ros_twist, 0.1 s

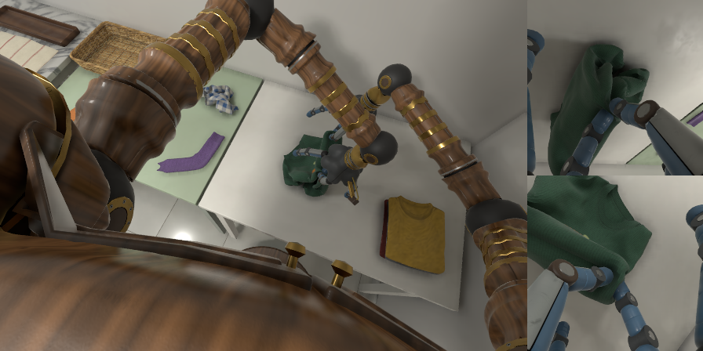R 668 -29 145, -9 30 -95, 97 -18 -15, 0, tips 0 -17 176, 116 0 177, 0 3 179, -115 0 177. L 495 -34 139, 8 30 -95, -97 23 -1, 0, tips 0 3 178, 115 0 177, 1 -16 175, -116 0 177. Base. Camera 94 21 916, 38 15 -91, 37 -93 0

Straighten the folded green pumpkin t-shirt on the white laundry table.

right_twist: {linear: {x: -0.004, y: -0.073, z: -0.072}, angular: {x: -0.01, y: 0.03, z: -0.07}}
right_gripper: {position: 0.000}
right_thumb: {thumb_x: 0.000, thumb_y: 0.000, thumb_z: 0.000}
right_index: {index_x: 0.000, index_y: 0.000, index_z: 0.000}
right_middle: {middle_x: 0.000, middle_y: 0.000, middle_z: 0.000}
right_ring: {ring_x: 0.000, ring_y: 0.000, ring_z: 0.000}
left_twist: {linear: {x: 0.001, y: -0.076, z: -0.059}, angular: {x: 0.00, y: 0.00, z: 0.00}}
left_gripper: {position: 0.000}
left_thumb: {thumb_x: 0.000, thumb_y: 0.000, thumb_z: 0.000}
left_index: {index_x: 0.000, index_y: 0.000, index_z: 0.000}
left_middle: {middle_x: 0.000, middle_y: 0.000, middle_z: 0.000}
left_ring: {ring_x: 0.000, ring_y: 0.000, ring_z: 0.000}
cmd_vel: {linear: {x: 0.000, y: 0.000}, angular: {z: 0.00}}
